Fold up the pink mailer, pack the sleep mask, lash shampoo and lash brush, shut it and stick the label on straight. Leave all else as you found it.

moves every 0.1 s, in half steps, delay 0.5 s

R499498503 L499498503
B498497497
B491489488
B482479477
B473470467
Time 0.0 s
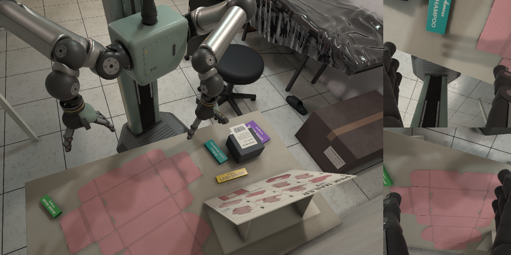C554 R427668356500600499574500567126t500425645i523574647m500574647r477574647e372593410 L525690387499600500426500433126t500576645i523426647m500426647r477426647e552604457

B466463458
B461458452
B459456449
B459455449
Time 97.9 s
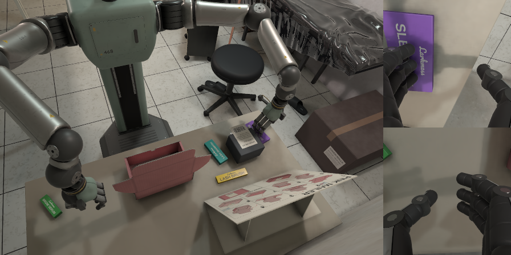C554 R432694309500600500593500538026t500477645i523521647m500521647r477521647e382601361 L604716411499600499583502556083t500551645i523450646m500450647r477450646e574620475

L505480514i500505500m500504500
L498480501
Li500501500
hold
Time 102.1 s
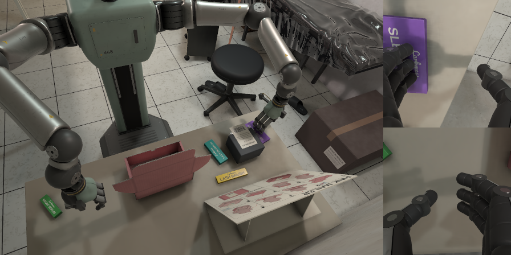C554 R432694308500600500593500538026t500477645i523521647m500521647r477521647e381601361 L606716415499600498583502556087t500551645i523447647m500447647r477448647e574621479

Lr500499500
hold
L496496501
L482484491
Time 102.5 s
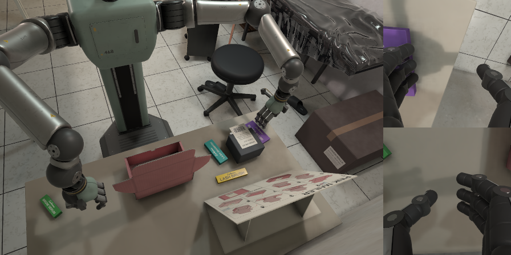C554 R432694309500600500593500538026t500477645i523521647m500521647r477521647e382601361 L608714419500600499583501556083t500551645i523450647m500450647r477451647e575619482

L464470479
L450470469
L446478467
L465488478
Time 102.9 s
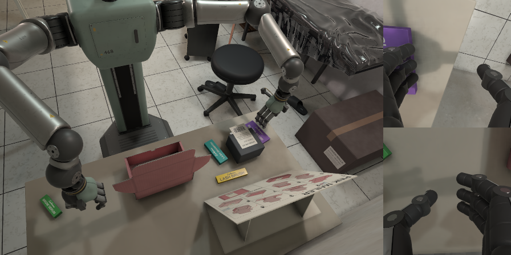C554 R432694309500600500593500538026t500477645i523521647m500521647r477521647e382601361 L608713419500600500583500556083t500551645i523450647m500450647r477450647e575619482

L487496492
hold
hold
L516510499
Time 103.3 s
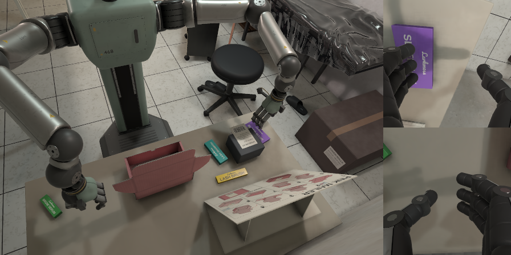C554 R432694309500600500593500538026t500477645i523521647m500521647r477521647e381601361 L598708412500600500583500556083t500551645i523450647m500450647r477450647e574617480

L532520493
L529526492
L517524496
L506520501
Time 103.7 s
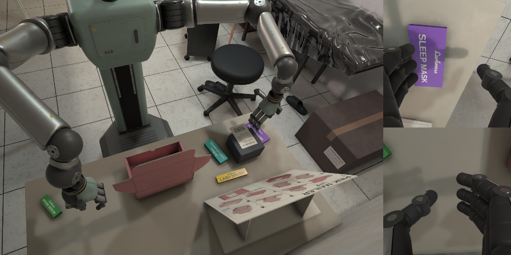C554 R432694309500600500593500538026t500477645i523521647m500521647r477521647e382601361 L597708412500600500583500556083t500551645i523450647m500450647r477450647e574617480

L498514501
L497514502
L497514502
Lm500499500
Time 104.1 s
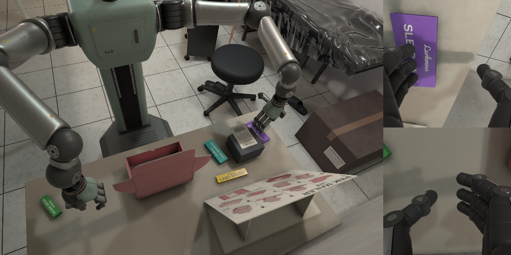C554 R432694308500600500593500538026t500477645i523521647m500521647r477521647e382601361 L603714411500600500583500556083t500551645i523450647m500450647r477450647e574619475

L499512503
hold
hold
L498508504r500499500
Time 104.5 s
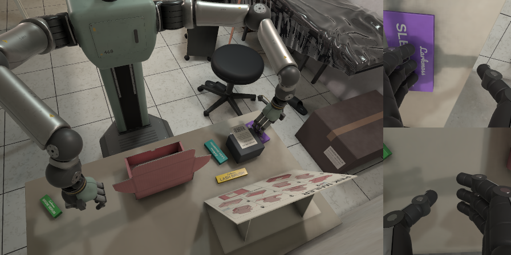C554 R432694309500600500593500538026t500477645i523521647m500521647r477521647e382601361 L603716410499600499583501556083t500551645i523450646m500451647r477451647e574620475

L498504504
Lm500498500
Lr500499500
hold
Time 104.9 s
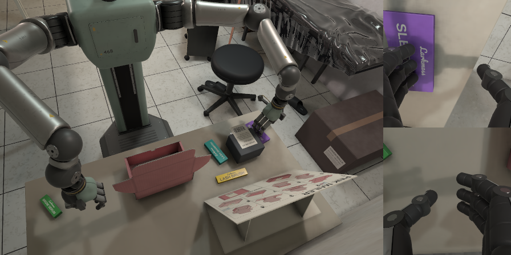C554 R432694309500600500593500538026t500477645i523521647m500521647r477521647e382601361 L603716410499600498583502556083t500551645i523450646m500451646r477451646e574621475

hold
L506504520
L515504536
L518504548i500502501m500500501e503498522
L517502546r500501501
L511490531i500504501m500502501
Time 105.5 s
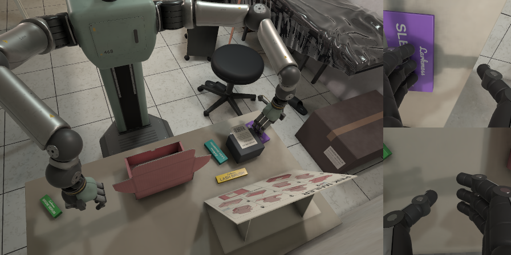C554 R432694309500600500593500538026t500477645i523521647m500521647r477521647e382601361 L604716411499600499583502556084t500551645i523450646m500450646r477450646e574621475

L503480512m500504500
L498480501i500502500r500501500
Li500500499
hold
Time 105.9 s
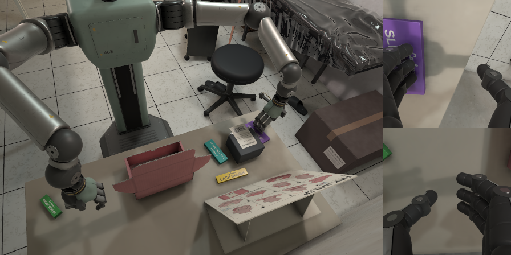C554 R432694309500600500593500538026t500477645i523521647m500521647r477521647e381601361 L607716417499600499583501556087t500551645i523447646m500447646r477449646e575620481

hold
L482484491
L464472479
L451470468
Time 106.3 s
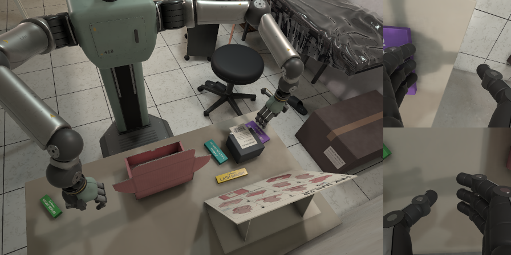C554 R432694309500600500593500538026t500477645i523521647m500521647r477521647e382601361 L608713420500600500583500556083t500551645i523451647m500450647r477450647e575620482

L446478467
L464488479
hold
L498498501
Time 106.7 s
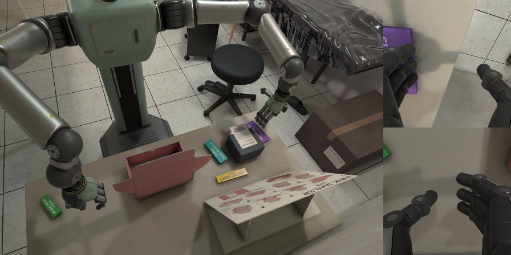C554 R432694309500600500593500538026t500477645i523521647m500521647r477521647e382601361 L606711418500600500583500556083t500551645i523450646m500450647r477450647e574619482

hold
L500500500
L515510497
L529520492
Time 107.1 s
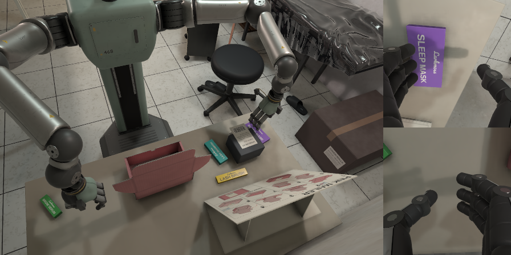C554 R432694308500600500593500538026t500477645i523521647m500521647r477521647e382601361 L597708412500600500583500556083t500551645i523450646m500450647r477450647e574617480

L529524492
L517524496
L506520501
L499516503
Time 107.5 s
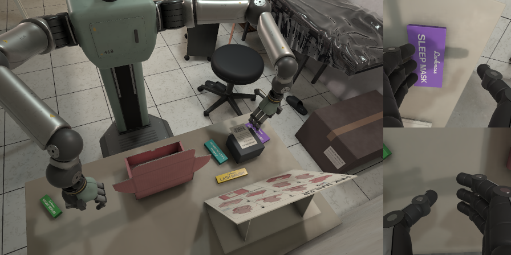C554 R432694309500600500593500538026t500477645i523521647m500521647r477521647e382601361 L598708412500600500583500556083t500551645i523450646m500450647r477450647e574618479

L498514501
L498514501
Lm500499500
hold
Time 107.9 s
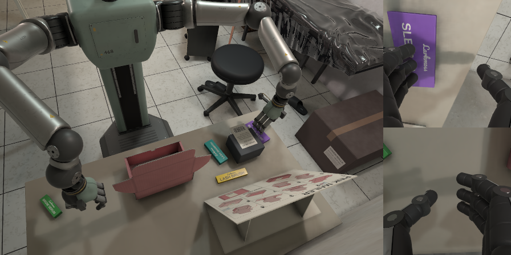C554 R432694309500600500593500538026t500477645i523521647m500521647r477521647e382601361 L603714411500600500583500556083t500551645i523450646m500450647r477450647e574620475

hold
Li500499501
hold
L497508502
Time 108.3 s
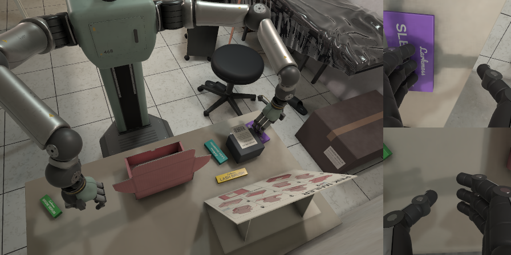C554 R432694309500600500593500538026t500477645i523521647m500521647r477521647e382601361 L603716410499600498583501556083t500551645i523450646m500451646r477450646e574621475

L497504502m500498501
hold
hold
L497504502
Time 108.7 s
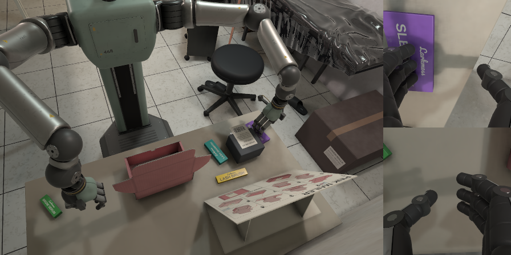C554 R432694309500600500593500538026t500477645i523521647m500521647r477521647e382601361 L604716410499600498583502556083t500551645i523450646m500451646r477450646e574621475

L497502502e497492488
hold
hold
Lm500498500
hold
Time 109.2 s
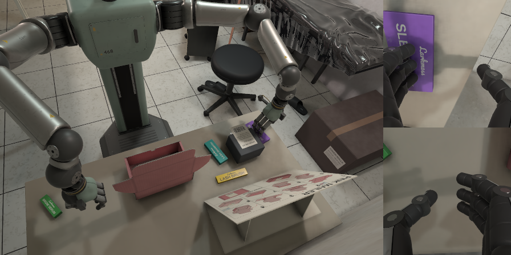C554 R432694309500600500593500538026t500477645i523521647m500521647r477521647e382601361 L604716411499600499583502556083t500551645i523450647m500450647r477450647e574621475

L499502506
L505502518
L514502534
L519502545
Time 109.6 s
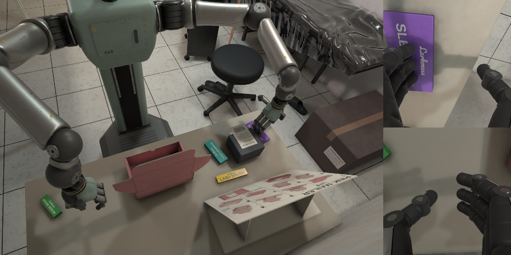C554 R432694309500600500593500538026t500477645i523521647m500521647r477521647e382601361 L604716411499600499583501556083t500551645i523450647m500450647r477450647e574620474

L519500545i500502500m500501500r500501500
L510488529i500503500m500502500
L503478512r500502500
L497480502r500501500
L496490501
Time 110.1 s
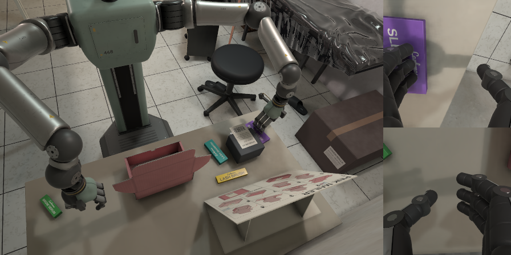C554 R432694309500600500593500538026t500477645i523521647m500521647r477521647e381601361 L606716416499600499583501556086t500551645i523448647m500448647r477449647e574620479

hold
hold
L482486491
L463474477
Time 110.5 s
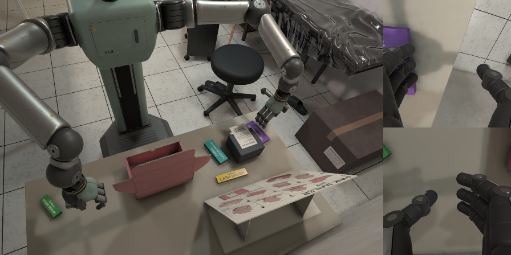C554 R432694309500600500593500538026t500477645i523521647m500521647r477521647e382601361 L608713420500600500583500556084t500551645i523450647m500449647r477450647e575620482

L449472467
L446480467
L465488478
hold
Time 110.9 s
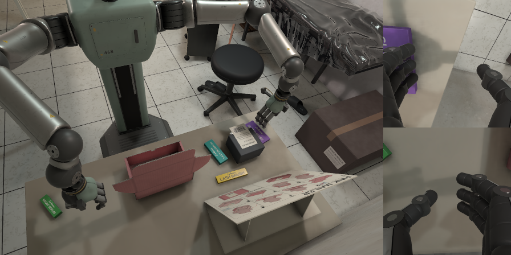C554 R432694309500600500593500538026t500477645i523521647m500521647r477521647e382601361 L606711418500600500583500556084t500551645i523450647m500449647r477450647e574619482

hold
hold
L497496502500516500500t500503500i500498500m500498500r500498500
L497496502500534500500t500506500i500494500m500495500r500494500
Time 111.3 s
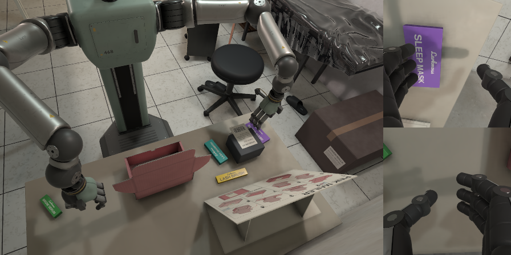C554 R432694309500600500593500538026t500477645i523521647m500521647r477521647e382601361 L597708412500600500583500556084t500551645i523450647m500449647r477450647e574617480

L497498502503538501500t500509500i500491500m500492500r500491500e497490488
L497498502503538501500t500511500i500489500m500490500r500489500
L498496501500538500500t500511500i500489500m500489500r500489500
L498498501500538500500t500511500i500489500m500489500r500489500
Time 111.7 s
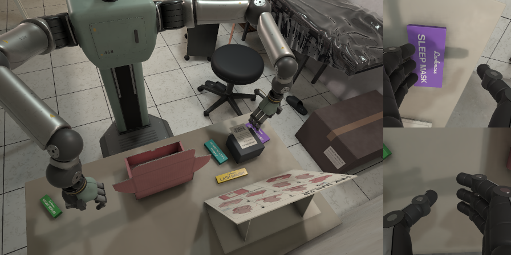C554 R432694309500600500593500538026t500477645i523521647m500521647r477521647e382601361 L597708412500600500587500549086t500552645i523449647m500449647r477449647e574617480

L497498502500538500500t500508500
L497496502502538499500t500505500
L498496504502538499500
L497496502503538501500
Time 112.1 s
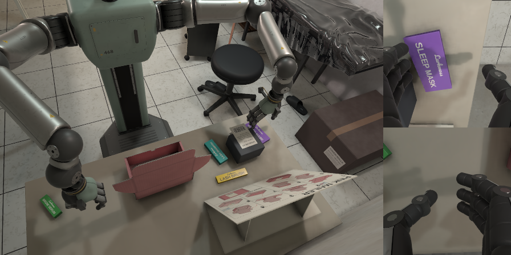C554 R432694309500600500593500538026t500477645i523521647m500521647r477521647e382601361 L597708412500600501597500525106t500562645i523438647m500438647r477438647e574616479

L497498502501536502500e497490488
L497498502500538500500
L497496502500538500500
L497496502500538500500
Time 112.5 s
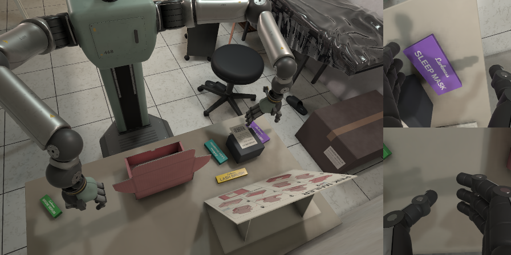C554 R432694309500600500593500538026t500477645i523521647m500521647r477521647e382601361 L597708413501600502600500492122t500570645i523431647m500431647r477431647e573615479

L498498501502538499500
L498498504502538499500
L497496502500536500500
L497496502500536500500
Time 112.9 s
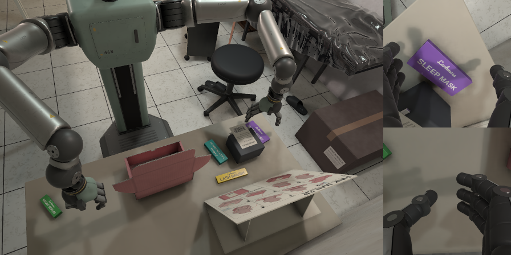C554 R432694309500600500593500538026t500477645i523521647m500521647r477521647e382601361 L597708413501600502594500467122t500571645i523431647m500431647r477431647e573614478

L498498504502538499500
L497498502502538499500e501506497
L497498502500538500500
L498498504500538500500
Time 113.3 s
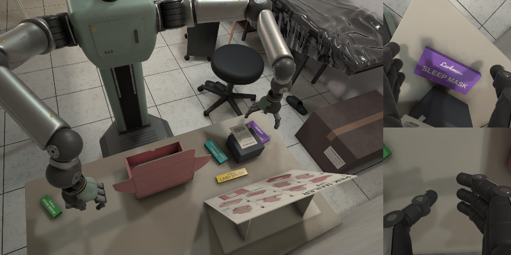C554 R432694309500600500593500538026t500477645i523521647m500521647r477521647e382601361 L597708413502600502579500438122t500571645i523431647m500431647r477431647e573613478

L497496502500538500500
L495496503502536499500
L497496502502536499500
L497496502500538500500
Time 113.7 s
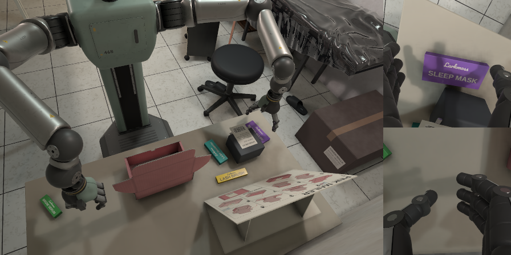C554 R432694309500600500593500538026t500477645i523521647m500521647r477521647e382601361 L597708413503600502561500421122t500571645i523431647m500431647r477431647e573614479

L497498502499538498500e502508503
L498498504499538498500
L498498504500538500500
L497496502500536500500
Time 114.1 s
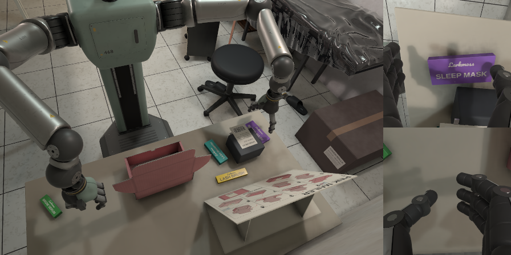C554 R432694309500600500593500538026t500477645i523521647m500521647r477521647e382601361 L597707414504600502532501405122t500571645i523431647m500431647r477431647e573613480

L497496502499538498500
L497498502499538498500
L498498504502538499500
L498498504502538499500
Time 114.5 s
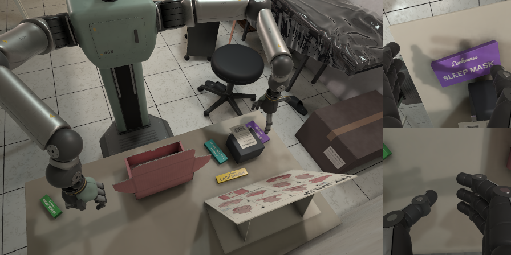C554 R432694309500600500593500538026t500477645i523521647m500521647r477521647e382601361 L597708414505600500503500400122t500571645i523431647m500431647r477431647e574614482

L497496502499536498500e502510503
L497496502499538498500
L498498504500538500500
L498496501500538500500
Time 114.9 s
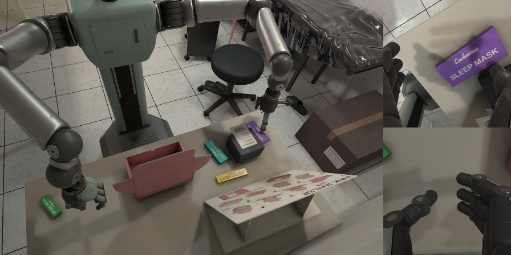C554 R432694309500600500593500538026t500477645i523521647m500521647r477521647e382601361 L597707414505600499474500403122t500571645i523431647m500431647r477431647e574614483

L497496502500538500500
L497498502499536498500
L497498502499536498500
L498498504500538500500
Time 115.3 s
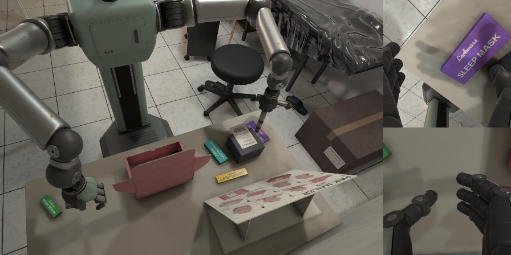C554 R432694309500600500593500538026t500477645i523521647m500521647r477521647e382601361 L597707415505600497451500413122t500571645i523431647m500431647r477431647e574616485

L497496502498538501500
L497496502497536499500
L497498502499538498500
L498498501500536500500
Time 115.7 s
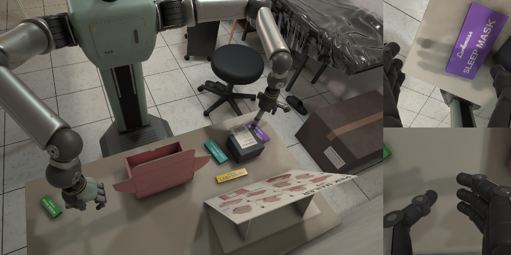C554 R432694309500600500593500538026t500477645i523521647m500521647r477521647e382601361 L597707415505600495428500431122t500571645i523431647m500431647r477431647e574616487

L498498501500522500500
hold
hold
hold
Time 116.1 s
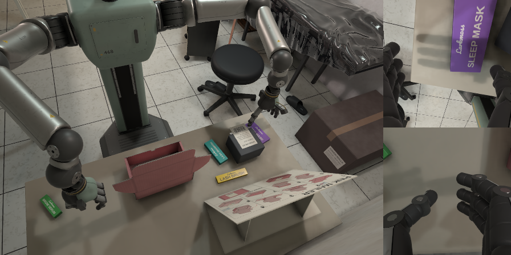C554 R432694309500600500593500538026t500477645i523521647m500521647r477521647e382601361 L597707415503600493409500458122t500571645i523431647m500431647r477431647e574616489

L483518492508488504500t500496500i500503500m500503500r500503500
L470538482515478507500t500497501i500501500m500501500r500501500
L476542483512484504500t500494502i500502501m500502501r500502501
L489536495t500499500i500501500m500501500r500501500
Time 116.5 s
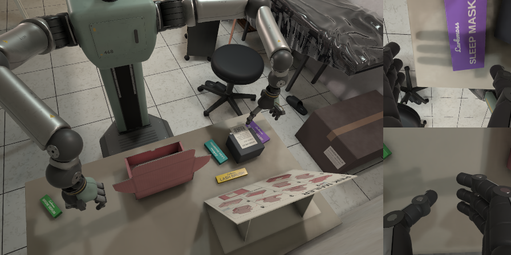C554 R432694309500600500593500538026t500477645i523521647m500521647r477521647e382601361 L597707415503600492407500464122t500571645i523431647m500431647r477431647e574616489

L497532502t500499500i500501500m500501500r500501500
L498528504t500497500i500502500m500502500r500502500
L497516502t500500499i500500499m500501499r500501499
L496506498500498500500t500497499i500504499m500504499r500504499
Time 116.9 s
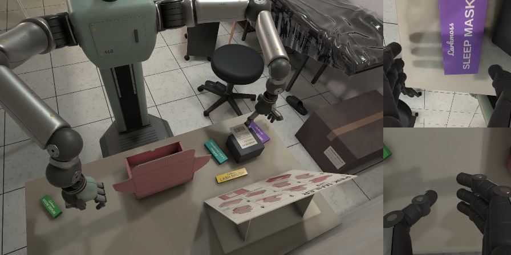C554 R432694308500600500593500538026t500477645i523521647m500521647r477521647e382601361 L593714412500600500411500454117t500567646i523432647m500432647r477432647e574616479

L496504498500496500500t500493500i500507500m500507500r500507500
L494504499t500490500i500511500m500510500r500510500
L496504501502498499500t500490500i500513500m500512500r500512500
L496504501502496499500t500491500i500513500m500513500r500513500
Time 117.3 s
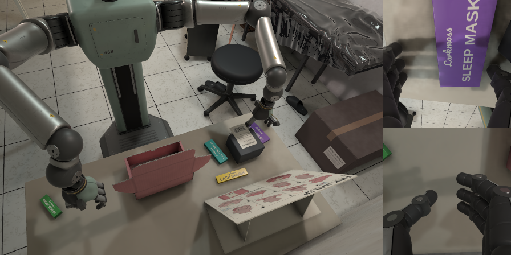C554 R432694309500600500593500538026t500477645i523521647m500521647r477521647e382601361 L593720412500600500411500454114t500566646i523434647m500434647r477434647e574618478

L496506501t500492500i500513500m500513500r500512500
L497506502500498500500t500492501i500513501m500512501r500512501
L497506502500498500500t500491501i500513501m500513501r500513501
L496506501500496500500t500490500i500513500m500513500r500513500
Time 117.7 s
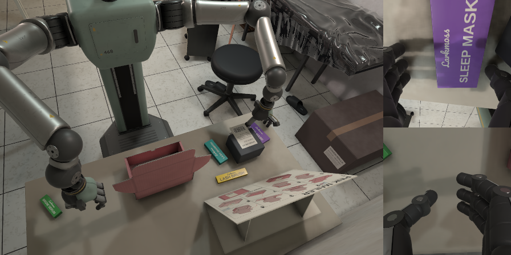C554 R432694309500600500593500538026t500477645i523521647m500521647r477521647e382601361 L592720411500600500412500452101t500561645i523442646m500442646r477443646e574618477

Lt500489500i500512500m500512500r500512500
L496508501t500489500i500505500m500505500r500505500
L494508502501498502500t500489500i500505500m500505500r500505500
L494508502t500489500
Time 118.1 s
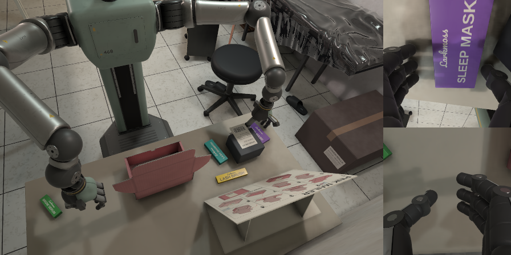C554 R432694309500600500593500538026t500477645i523521647m500521647r477521647e382601361 L592720411500600500413500450083t500555645i523454646m500454647r477454647e574618477

L497508502498498501500t500488500r500504500
Lt500497500i500502500m500502500r500502500
Lt500495500i500505500m500505500r500504500
Lt500492499i500506500m500506500r500506500
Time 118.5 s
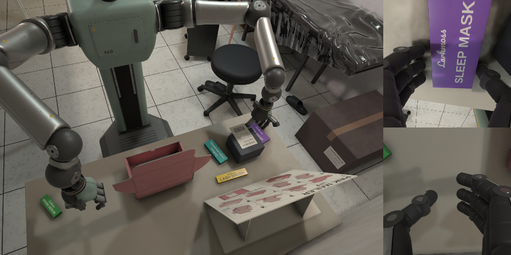C554 R432694309500600500593500538026t500477645i523521647m500521647r477521647e382601361 L591719410500600500414500448066t500547645i523463646m500463646r477462646e574618476

hold
L498504504t500491499i500506500m500506500r500506500
L498496504501500502500
L503478508
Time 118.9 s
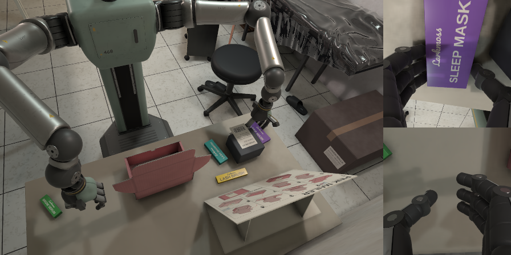C554 R432694309500600500593500538026t500477645i523521647m500521647r477521647e382601361 L591719410500600500415500448058t500541645i523466646m500466646r477465646e574619477

L508456512
L506426520
L504410524
L501438516
L499480506
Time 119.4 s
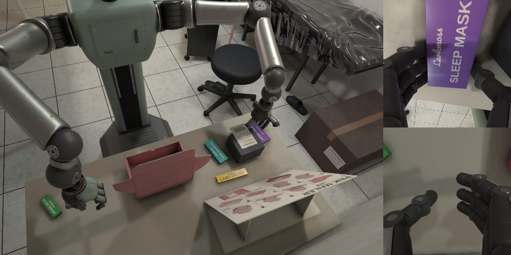C554 R432694308500600500593500538026t500477645i523521647m500521647r477521647e382601361 L591718411500600501415500448055t500540645i523467647m500467647r477467647e574618477

L498498501
hold
L493492497500498500500
L471466483500486500500
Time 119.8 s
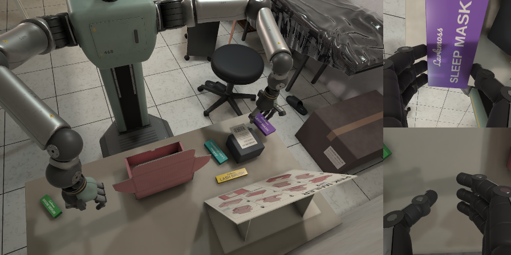C554 R432694309500600500593500538026t500477645i523521647m500521647r477521647e381601361 L593703415500600500415500448055t500540645i523467647m500467647r477467647e574614484

L449442465499474498500
L430452451501466497500
L419478446500462500500
L414492442500460500500e484476441
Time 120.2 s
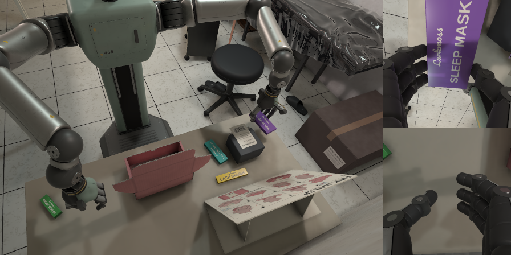C554 R432694309500600500593500538026t500477645i523521647m500521647r477521647e382601361 L592702414499600500416499446055t500540645i523467647m500467647r477467647e574614483

L416498444500460500500e478468435
L412496446500458500500e478478435
L413498451498458501500e480492439
L410498450498458501500e477494438
